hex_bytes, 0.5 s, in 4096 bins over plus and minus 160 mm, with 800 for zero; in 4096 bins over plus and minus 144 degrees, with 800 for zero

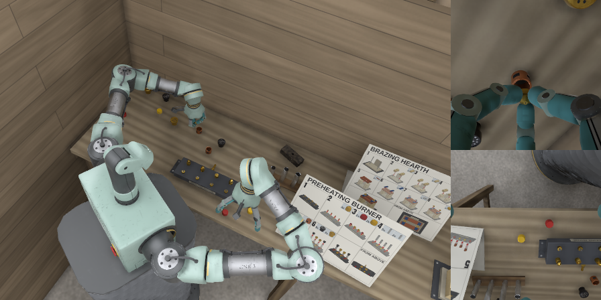R 167 1074 529, 0 100 0, -58 0 82, 142, tips 0 -82 147, 71 41 147, -71 41 147. L -13 1300 1086, 7 99 14, -62 -7 78, 7, tips 0 11 146, 11 -6 146, -10 -6 146. Base. Camera 2232, 8 81 58, 99 -10 0

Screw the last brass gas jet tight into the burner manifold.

7FE7FB80280080080000080080080080080080080080080096B2936DB7FD7FB80EFFF800800800800800800800800800800800800
